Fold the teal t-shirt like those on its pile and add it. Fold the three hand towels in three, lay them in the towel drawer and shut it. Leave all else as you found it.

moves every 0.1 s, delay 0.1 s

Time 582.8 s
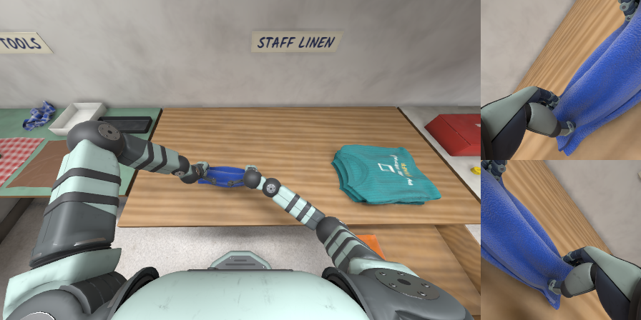C555 R510673345500600501507499600027t513528603i517566606m503570605r489576602e571632275 L459674348500600500494500400033t513476605i517433606m503428605r490424602e425564306 E500555

Rt498480503i500508500m500507501r500501500 Lt500498498i500511498m500510499r500510500
Rt498474503i500513500m500511501r500503500 Lt499503500i500506499m500505500r500510500
Rt499476501i500514500m500511501 Lt499504501i500504500m500502500r500511500
Rt500480499i500511499m500509500 Lt499505501i500503500r500510500
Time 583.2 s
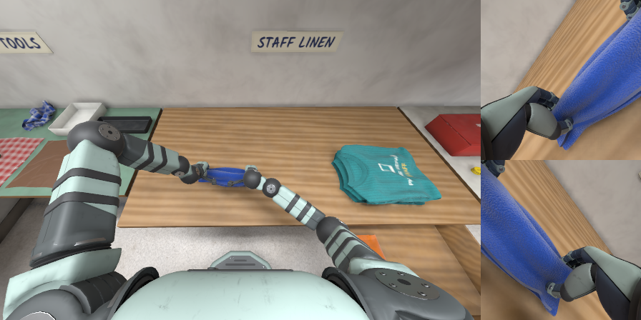C555 R510673344500600501507499600039t513517604i517567605m503569605r489575602e571632275 L459674348500600501494501400019t514473602i517442605m503440604r490436602e426565306 E500555

Rt500486498i500508499m500506500 Lt499504501i500502500
Rt500490498 Lt499504501m500500501r500505500
Rt500502500i500498500m500498500r500498500 Li500501500r500503500
Rt500510502i500494501r500494500 Lt499507501i500496500m500495501r500496500
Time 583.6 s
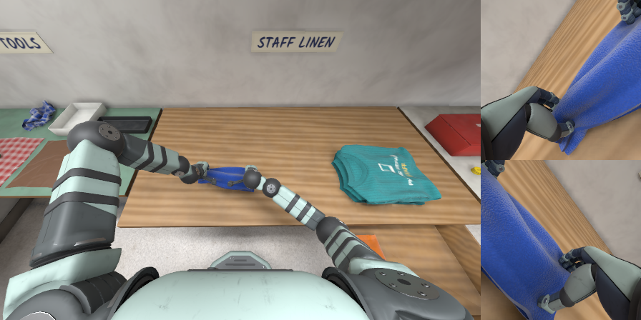C555 R510673344500600500507500600067t513498603i518577605m503577605r489576602e571632275 L459674348500600501494501400023t513477603i517442605m503441604r490444603e426565306 E500555

Rt501522501i500487500m500494500 Lt499513502i500489501m500489501r500490500
Rt502532498i500482500m500491500 Lt499515501i500486500m500487500r500485500
Rt502530495i500483498m500491499r500496500 Lt500514500i500487500m500488500
Rt501519495i500486498m500490499r500494500 Lt500512499i501489499m500491500r500488499
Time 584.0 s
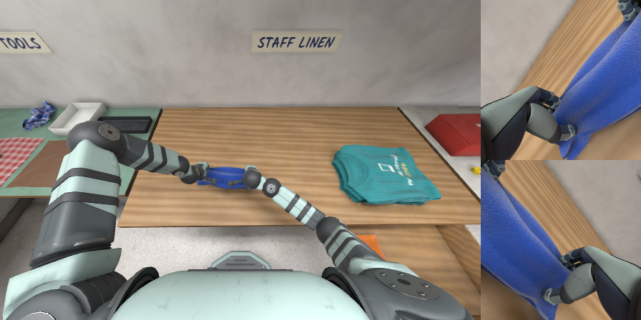C555 R510673344500600501507499600042t513515605i518567605m503571605r489571602e571632275 L459674348500600500494500400039t512486605i517435606m503433605r490435603e425565306 E500555

Rt500506498i500490498m500491500r500491500 Lt500510499i501492499m500494500r500491498
Rt499498501i500494500r500490500 Lt500508500i501494500r500493499
Rt499497501r500492500 Lt500500501i500502501m500502501r500501500
Rt499493502i500501501m500501501r500499500 Lt500493501i500506501m500502501r500507501
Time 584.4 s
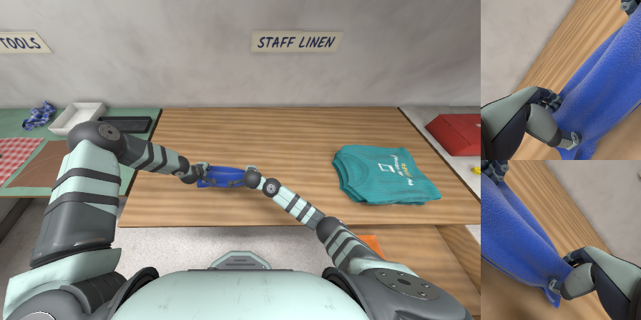C555 R510673344500600501507499600021t514527602i518558605m503561604r489561602e571632275 L459674348500600500494500400060t512497604i518424605m503424605r490423601e426565306 E500555

Rt499487502i500508501m500507501r500508500 Lt501482499i499512500m500505500r500508501
Rt499484501i500512500m500509500r500510500 Lt502471496i499517498m500508499r500506500
Rt499485501i500512500m500509501r500509500 Lt502470494i499518498m500509499r500505500
R501503499t499488500i500510499m500507500 Lt502481496i500514498m500509500r500506500
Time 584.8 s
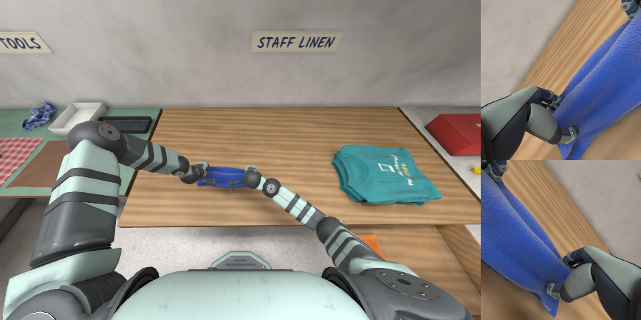C555 R510673344500600501507499600035t513517604i518563606m503566605r489566602e571632275 L459674348500600500494500400039t513483604i517434605m503430605r490430602e425565306 E500555

Rt499491500i500508500m500505501 Lt500494499i500510499m500507500r500508500
Rt499493500i500506500 Lt499500500i500508499r500510500
Rt500501500i500499500m500498500r500498500 Lt499500500i500506499r500507500
Rt500507500i500497500m500499500r500495500 Lt499504501i500502500m500500501r500501500
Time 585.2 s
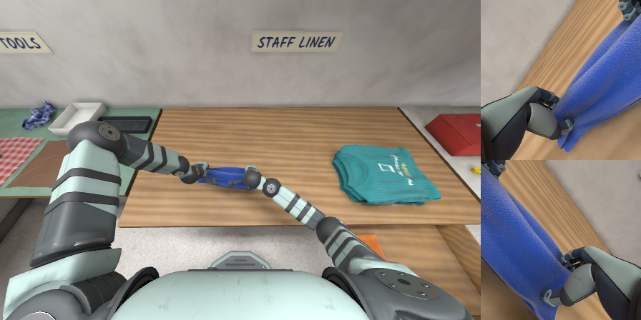C555 R510673344500600500507500600054t512506604i518572605m503572605r489571602e571632275 L459674348500600501494501400023t514473603i517439605m503437604r490439602e426565306 E500555

Rt501518499i500491500m500496500 Lt499510502i500496501m500496501r500494500
Rt502528495i500485499m500493499 Lt499513502i500493501m500494501r500491500
Rt502528493i499484498m500491499r500497500 Lt499513501i501493500m500494500r500492500
Rt501516496m500491499r500494500 Lt499511500i501493499m500495500r500493500
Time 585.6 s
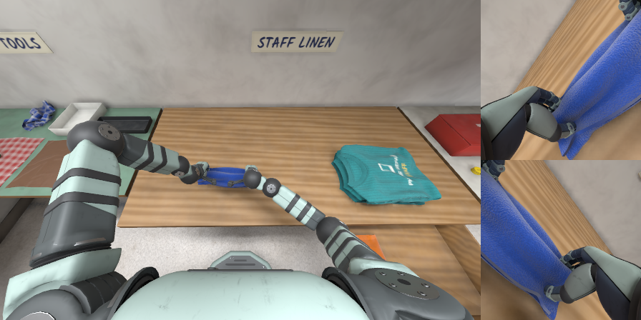C555 R510673344500600501507500600027t513525603i518562605m503567604r489566602e571632275 L459674348500600500494500400035t513483604i517436606m503434605r490435602e425565306 E500555

Rt500504500i500493499r500492500 Lt500509500i501494500
Rt500498501i500496499m500496500r500493500 Lt500508500i500495500
Rt499498501i500497500 Lt500501500i500501500m500502500r500502500
Rt499495501i500500501m500500501r500500499 Lt500495500i500502500m500501500r500506500
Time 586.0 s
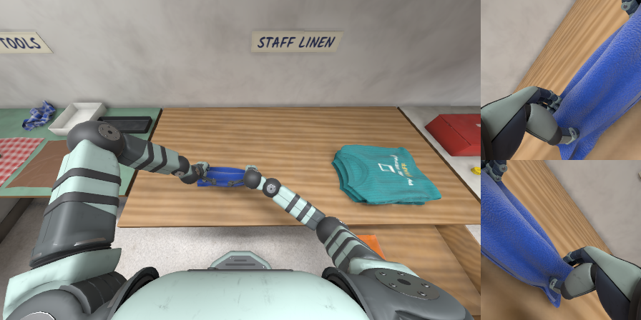C555 R510673344500600501507499600020t514528602i517559604m503562604r489559603e571632275 L459674348500600500494500400047t512491604i518432605m503431605r490430602e425565306 E500555

Rt499489502i500504501m500503501r500505500 Lt501485498i500507500m500503500
Rt499487502i500507501m500504501r500507500 Lt502475495i499513498m500506499
Rt499488501i500507500 Lt502474494i499515498m500507499r500503500
Rt499490501i501507500m500503501 Lt501485497r500505500
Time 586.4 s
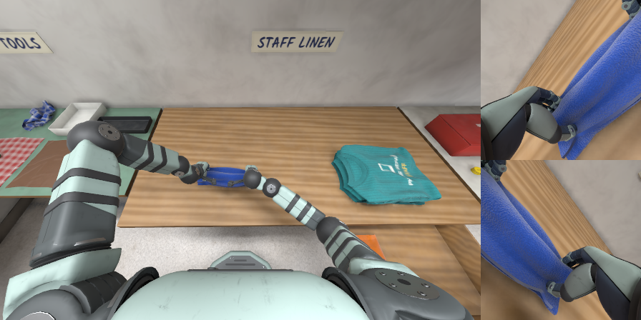C555 R510673344500600501507499600029t513520604i517561605m503563605r489563602e571632275 L459674348500600500494500400031t513479603i518436605m503434604r490435602e426565306 E500555

Rt499492501m500503501 Lt500496500i500506500m500504501r500506500
Rt500494500i501505500 Lt499501501i500504500r500506500
Rt500501500i500500501m500498500r500498500 Lt499501501m500502501r500505500
Rt501507499i500497500m500498500r500494500 Lt499504501i500501500m500500501r500501500
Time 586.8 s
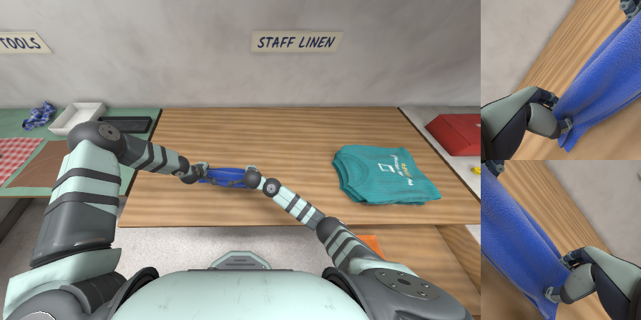C555 R510673344500600500507500600041t512512605i518565605m504566605r489565602e571632275 L459674348500600501494501400018t514471602i517441605m503439604r490440602e426565306 E500555

Rt501516498i500493499m500496499 Lt499509501i500498500m500498500r500497500
Rt502524495i500489498m500494499 Lt499512501i501496500m500497500r500495500
Ri499490498m500494499r500497500 Lt499511501i501496500r500495500
Rt501509498m500495500r500496500 Lt499509501i501496501m500498501r500496500
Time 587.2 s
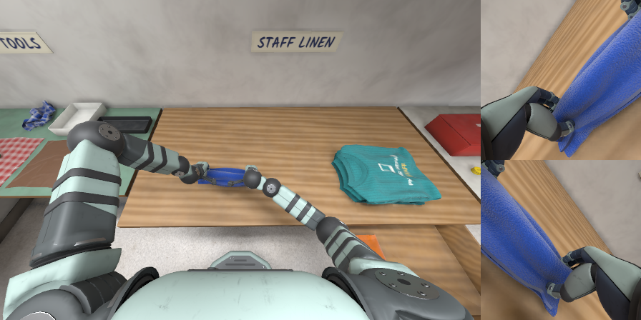C555 R510673344500600500507500600025t513524603i518559605m504563605r489560603e571632275 L459674348500600500494500400026t514478603i517440605m503439604r490440602e425565306 E500555

Rt500503500i500495500 Lt499502501i500499501m500501501r500500499
Rt500499500i500498500m500498500r500499500 Lt500496500i500501500m500500501r500505500
Rt499494501i500501500m500500501r500502500 Lt500489498i500504499m500502499
Rt499491501i500503500r500503500 Lt501483496i500508498m500504499r500504500
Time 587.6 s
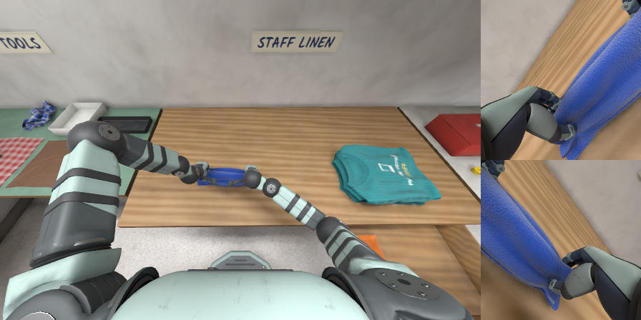C555 R510673344500600501507499600019t514527603i517557605m504560605r489558603e571632275 L459674348500600500494500400031t513483604i518439605m503438605r490439602e425565306 E500555

Rt499495501i500501500m500498500r500500499 Lt501481495i500510498m500505499r500503500
Rt500501501m500499500r500496500 Lt502479493i499513497m500506499r500503500
Rt500508499i500497500m500498499r500495500 Lt502483494m500506499r500503500
Rt501514497i500493499m500497499 Lt501487496i499510498r500503500
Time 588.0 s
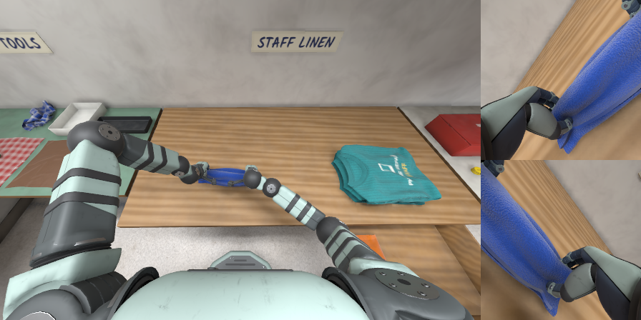C555 R510673344500600501507499600025t513521604i517558604m504560605r489558602e571632275 L459674348500600500494500400016t514471602i518443604m503442604r490443602e426565306 E500555

Rt502520493i500489497m500494498 Lt501486495i500510498m500505499r500503500
Rt502523491i500487496m500493498 Lt501487495r500503500
Rt502523490i500487496m500493498r500498500 Lt502481492i500513496m501507498r500503500
Ri499487496m500493498r500497500 Lt502479490i500515495
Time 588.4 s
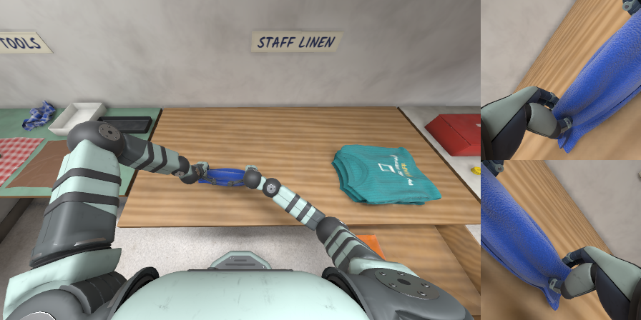C555 R510673344500600500507500600015t514529603i518555604m504557604r489555603e571632275 L459674348500600500493500400014t513470603i517445604m503443604r490445603e426565306 E500555

Rt502522490i499486496 Lt502478490m500507498r500503500
Rm500493499r500497499
R501502499t502523490 Li499515495m500507498r500503499
Ri500485495m500492498r500497499 Lt502478490
R501502498t502524489r500497500
Ri499484495m500492498r500496500 Li499515495m500507498
Lr500503500
Rt502525489
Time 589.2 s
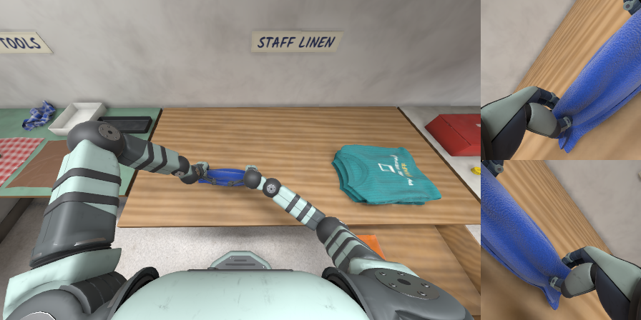C555 R510673344500600501507499600012t514530603i517553605m503554605r489552603e571632275 L459674348500600500493500400011t514469603i518446604m503445604r489447603e426565306 E500555

Rt502525488m501492497r501497499 Lt502477490i499516495
Ri500484494m501491497 Lm500508498
Rt502526488r501497499 Lr500503499
Lt502476489i499516494r500504499
Rt502526488 Li499517494m501508497
Ri499483494r500496499
hold
Ri498483494 Lm500508497
R500501498t502527487m500491497 L499502497
R501497498 L499498496
